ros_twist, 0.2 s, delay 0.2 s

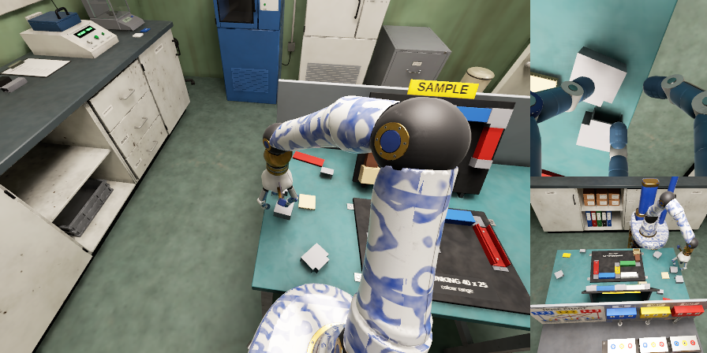R 456 179 935, 0 -1 -100, 29 96 -1, 50, tips 0 -33 147, 29 17 147, -29 16 146. Base. Camera 17 160 1553, 65 8 -76, 12 -99 0

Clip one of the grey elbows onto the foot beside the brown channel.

twist: {linear: {x: 0.000, y: 0.000, z: 0.000}, angular: {x: 0.00, y: 0.00, z: 0.00}}
gripper: {position: 0.050}
thumb: {thumb_x: 0.000, thumb_y: 0.000, thumb_z: 0.000}
index: {index_x: 0.000, index_y: 0.000, index_z: 0.000}
middle: {middle_x: 0.000, middle_y: 0.000, middle_z: 0.000}
cmd_vel: {linear: {x: 0.000, y: 0.003}, angular: {z: 0.00}}
